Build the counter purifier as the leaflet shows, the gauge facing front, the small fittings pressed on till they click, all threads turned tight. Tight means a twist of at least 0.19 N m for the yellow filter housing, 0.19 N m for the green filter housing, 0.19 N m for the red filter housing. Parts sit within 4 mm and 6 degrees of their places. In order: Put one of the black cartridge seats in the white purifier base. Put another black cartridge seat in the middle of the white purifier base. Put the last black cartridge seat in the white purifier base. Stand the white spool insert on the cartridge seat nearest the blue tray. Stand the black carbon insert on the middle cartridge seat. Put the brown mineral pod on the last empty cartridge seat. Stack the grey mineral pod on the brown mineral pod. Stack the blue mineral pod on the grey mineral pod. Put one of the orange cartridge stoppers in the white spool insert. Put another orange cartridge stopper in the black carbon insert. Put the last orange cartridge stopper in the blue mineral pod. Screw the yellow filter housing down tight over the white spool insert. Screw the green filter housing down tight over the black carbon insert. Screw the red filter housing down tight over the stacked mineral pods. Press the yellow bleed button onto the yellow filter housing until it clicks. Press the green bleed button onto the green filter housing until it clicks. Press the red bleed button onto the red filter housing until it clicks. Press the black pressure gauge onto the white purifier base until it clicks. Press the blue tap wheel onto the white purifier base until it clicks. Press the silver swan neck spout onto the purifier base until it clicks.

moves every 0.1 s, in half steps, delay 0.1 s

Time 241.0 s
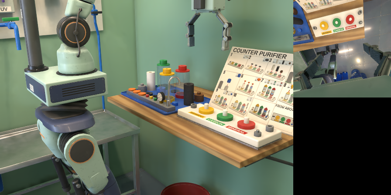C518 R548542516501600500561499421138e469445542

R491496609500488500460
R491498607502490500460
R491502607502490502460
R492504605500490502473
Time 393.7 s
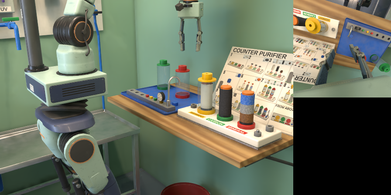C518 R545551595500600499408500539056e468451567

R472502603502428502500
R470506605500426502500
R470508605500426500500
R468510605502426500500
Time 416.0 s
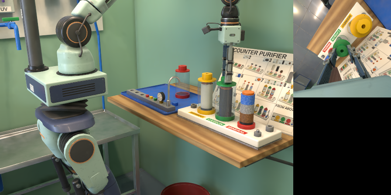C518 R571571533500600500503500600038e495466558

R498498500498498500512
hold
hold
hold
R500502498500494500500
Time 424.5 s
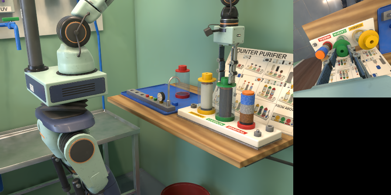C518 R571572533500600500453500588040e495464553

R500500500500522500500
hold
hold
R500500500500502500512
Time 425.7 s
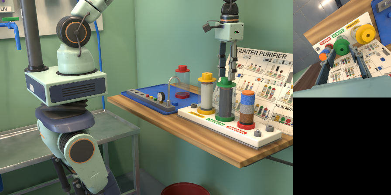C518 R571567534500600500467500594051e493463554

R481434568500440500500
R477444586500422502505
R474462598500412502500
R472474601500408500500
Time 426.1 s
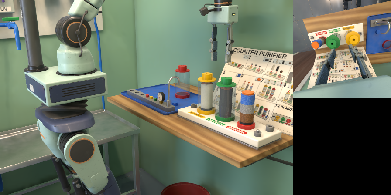C518 R567553547500600500431500572052e484456555

R470484601500408500500
R470490605500406502500
R472498603500408502500
R474502602502406502500
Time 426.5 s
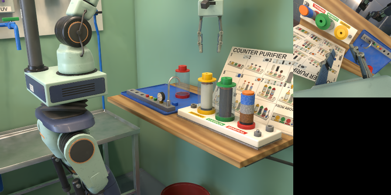C518 R561549569501600499401501510056e478453557

R472504603502406502500
R470508605502406502500
R470514603500406502500
R470518603500404502500
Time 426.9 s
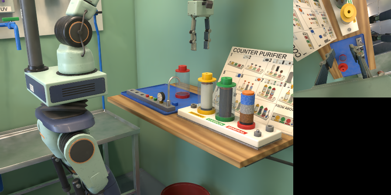C518 R555550591500600500417500444056e477453561

R470522603502406502500
R472526605502406500500
R472532601502408500500
R472540599502410502500
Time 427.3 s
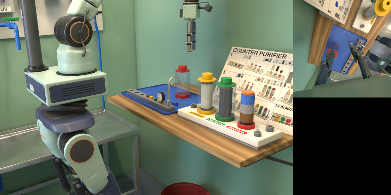C518 R548554613500600500474500403056e479457567

R475546588502418502500
R480550574502432500500
R488544545502460498500
R494532521502482500500
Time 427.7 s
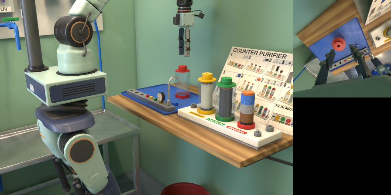C518 R543564632500600500534500406056e484465575

R498516504
hold
R500500500500500500500
hold
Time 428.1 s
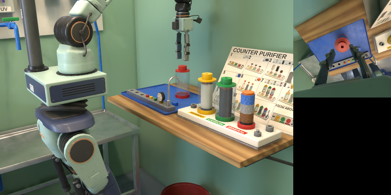C518 R542568635500600500541501409056e485467577

R500500500
R502502498
R502516498
R500530500
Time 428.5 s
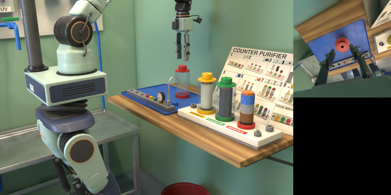C518 R542568635500600500542500409056e485467577

R500542500
R500544500
R500536498
R500522500
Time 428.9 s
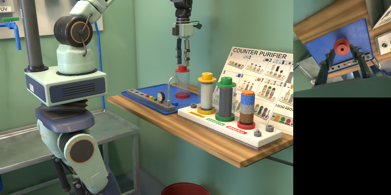C518 R542577635499600500541500409056e487470578

R500510500
hold
hold
R500500500500500500460
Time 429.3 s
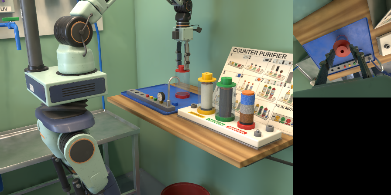C518 R542580635500600500541500409056e488471579

R500500500500500500460
R500500500500500500460
R500500500500500500460
R500500500500500500490
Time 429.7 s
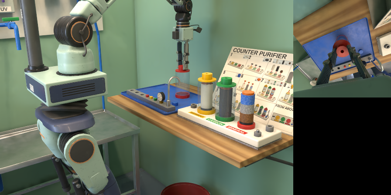C518 R542580635500600500541500409039e488471579

R500500500500500500490
R500500500500500500490
hold
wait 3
R500480500
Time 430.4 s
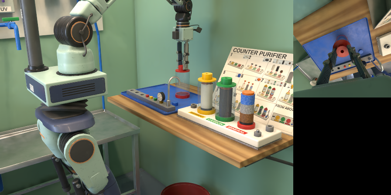C518 R542580635500600500541500409039e487471579

R500458500
R500428500
R500408498
R497394490500496500500
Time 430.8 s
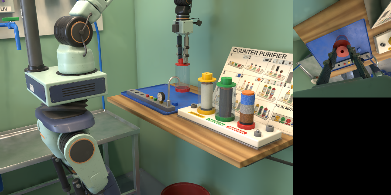C518 R542569635500600500542500409039e486468577

R494394480500490500500
R488406455500478500500
R482422431500466500500
R481440411500458502500
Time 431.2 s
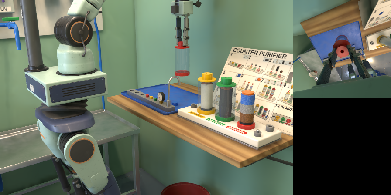C518 R540548628500600500552500415039e480459570

R480454403500454502500
R484466397498450502500
R485472393498448500500
R491476390498448500500
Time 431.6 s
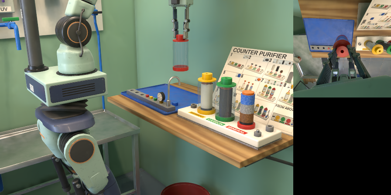C518 R536539607500600501579500438039e471448556

R493480392498448502500
R497484392498446502500
R501486390500446502500
R505488391500448500500
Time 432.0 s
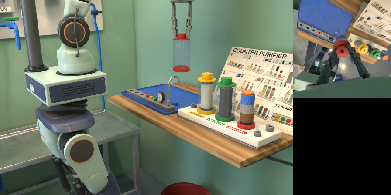C518 R535535584500600501596500473039e462442544

R509490389498448500500
R511492393498448500500
R515492392498446500500
R521494392500446500500
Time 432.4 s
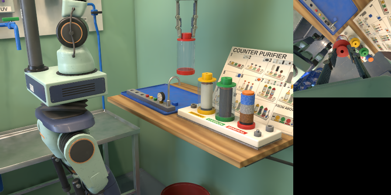C518 R538533560500600501599500511039e456440538

R527494391500446500500
R532496397498448500500
R538498399498448500500
R548500400500446500500
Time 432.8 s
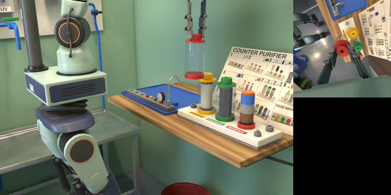C518 R544532537500600500587500549039e458441533

R555500407500448500500
R565502414500448498500
R578502425500446498500
R592506442500446498500
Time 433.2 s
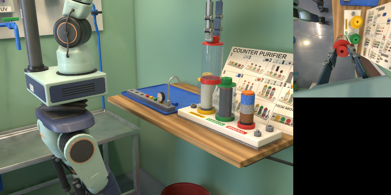C518 R557532517499600501562500579039e470445527

R601508462498446498500
R599510486498450498500
R593514505500456498500e580570473
R569516512500466498500e558558469
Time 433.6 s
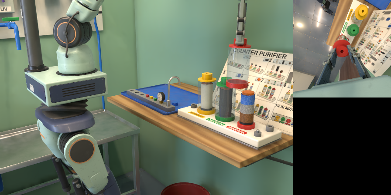C518 R577534511499600500528501596039e489458521

R543516509500480498500e534540471
R516508505502492498500
hold
R500498502
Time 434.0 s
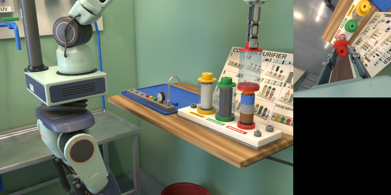C518 R585537512499600500515500599039e498467515

hold
hold
hold
R500514500
R502534500
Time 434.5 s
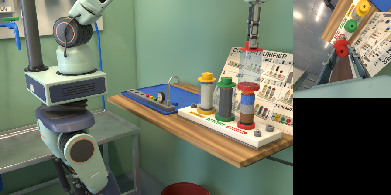C518 R585537512500600500515500599039e498467515

R500558500
R500576500
R500586500
R500586500
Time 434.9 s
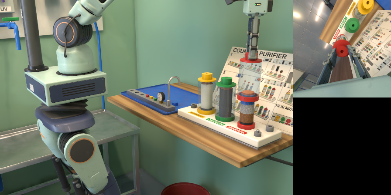C518 R586548512500600500515500599039e499468514

R498574500
R498558500
R498540500
R500526500
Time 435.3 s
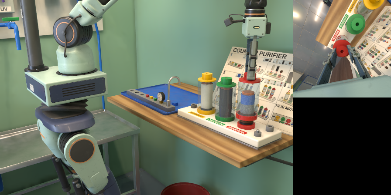C518 R586565512500600500515500599039e501472513

R500516500
R498514500
R500508500
hold
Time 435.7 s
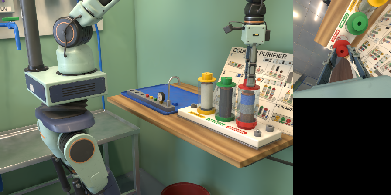C518 R585569512499600500515500599039e502473513

hold
R504502500500522498500
R504502500500548498500
R504502500498576498500
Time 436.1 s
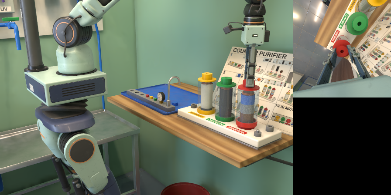C518 R585570512499600500521500598039e502473513

R504502500498596500500
R502502500498604500500
R502502500498606500500
R502500500498606500500
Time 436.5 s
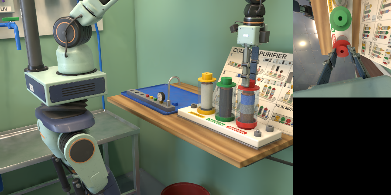C518 R585570512500600501576500565039e503472517

R502500500496606500500
R502500500496606500500
R502500498498606500500
R502500498498606500500
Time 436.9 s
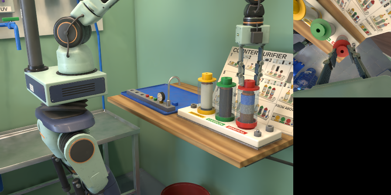C518 R585570512500600500600500493039e503471522

R502500498498604500500
R500500498498606500500
R500500498498606500500
R500500498498604500500
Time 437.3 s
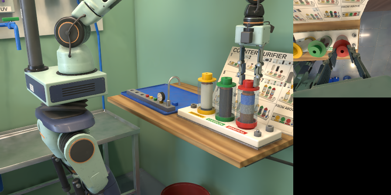C518 R585570512500600500565500424039e504472527

R500500498498606500500
R500500498498606500500
R500500498498606500500
R500500500498604500500
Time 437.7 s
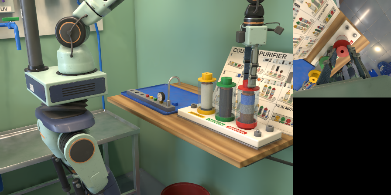C518 R586570512500600501492501400039e505473532

R500498500498606500500
R500498500496606500500
R500498500496602500500
R500498500496604500500
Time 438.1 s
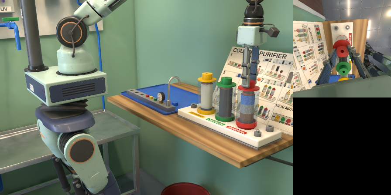C518 R585570512501600501424501435039e506474537

R500498500498606502500
R500498500498604502500
R500498500498606502500
R500498500498604502500
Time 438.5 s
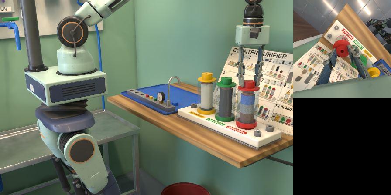C518 R585570512501600501400501508039e507475542

R500498500498604502500e508520527
R500498498498606500500
R500496498498604500500
R502496498498606500500
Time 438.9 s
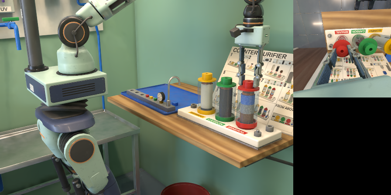C518 R585570512500600500434500575039e508479548

R502496498498602500500
R502496498498584500500
R502496498498564498500
R500496498498534498500
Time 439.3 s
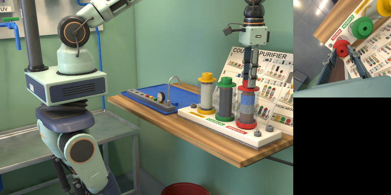C518 R585571512499600501501499600039e510482551

hold
hold
R502496498498500500512
hold
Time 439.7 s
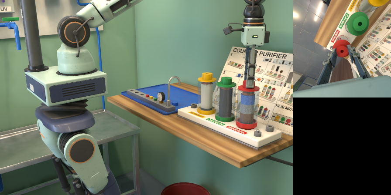C518 R585571512500600501516499599039e510483552

hold
R498502500
R498502500500496500500
R500502500500478500500
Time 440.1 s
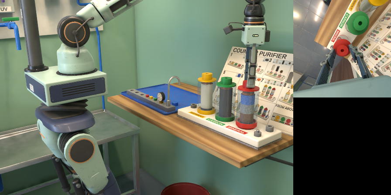C518 R586570512500600500516500599051e510483552

R500502500500452500500
R500502500500424500500
R498500500502402500500
R498498500502392502500e495488484
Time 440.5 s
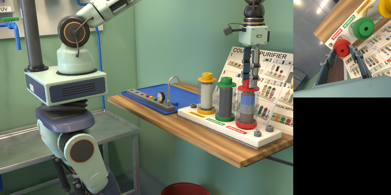C518 R586570512500600500483500598051e509481550

R500500500500388502500
R502500502500388500500
R500500500502388500500
R498500498502392500500
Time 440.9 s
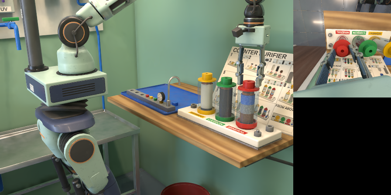C518 R586570512500600500416500554051e508478546

R500500500500390502500
R500500500500390502500
R500500500502392500500
R500500500502392500500
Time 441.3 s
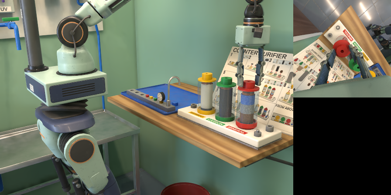C518 R585570512500600499403500476051e507475541

R500500500500390500500
R502500502500392500500
R500500502502388502500
R500500500502390502500
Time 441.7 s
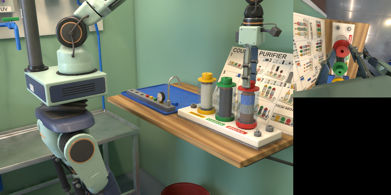C518 R585570512501600500451500413051e505473535

R500500498500392500500
R500500500500390500500
R500500500502392500500
R500500500502392502500
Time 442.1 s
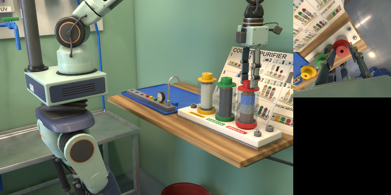C518 R585570512500600500531500405051e504472530

R500500500500392500500
R500500502500390500500
R500500500500392500500
R500500498502392502500e499502482
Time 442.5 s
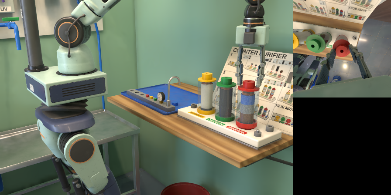C518 R585570512500600500590500457051e504471524

R500500500502392502500
R500500502500390500500
R500500500500390500500
R500500500502388500500
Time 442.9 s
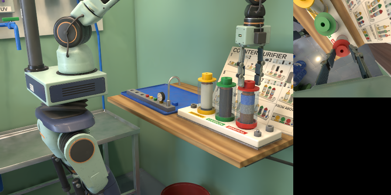C518 R585570512500600500593500536051e503472520

R500502500502390500500
R500500500502390500500
R498500500500396500500e497510464
R498504502500420502500e495524436
